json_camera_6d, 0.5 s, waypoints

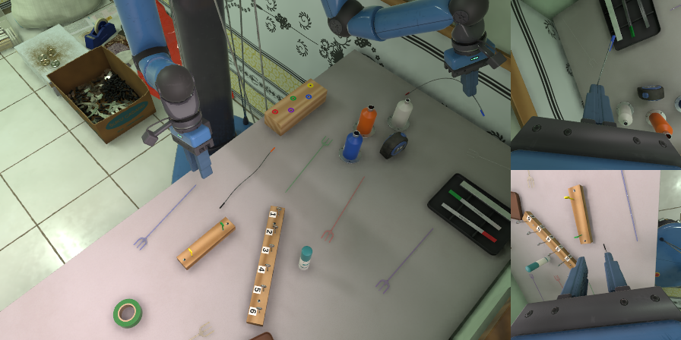R -127 -4 985, 15 76 63, -66 -40 64, 30. L 523 -198 1026, 36 63 68, -92 35 16, 0. Base. Camera 995, -1 -54 -84
{"right": {"position": [-0.127, -0.004, 0.985], "rotation": [-0.737, 0.513, -0.439, -0.659, -0.401, 0.637], "gripper": 0.030}, "left": {"position": [0.523, -0.198, 1.026], "rotation": [0.135, 0.690, -0.711, -0.924, 0.347, 0.162], "gripper": 0.000}, "base": [0.000, 0.000, 0.000]}

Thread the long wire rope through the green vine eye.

{"right": {"position": [-0.127, -0.004, 0.985], "rotation": [-0.737, 0.513, -0.439, -0.659, -0.400, 0.637], "gripper": 0.030}, "left": {"position": [0.512, -0.245, 0.945], "rotation": [0.109, 0.609, -0.786, -0.843, 0.476, 0.252], "gripper": 0.000}, "base": [0.000, 0.000, 0.000]}
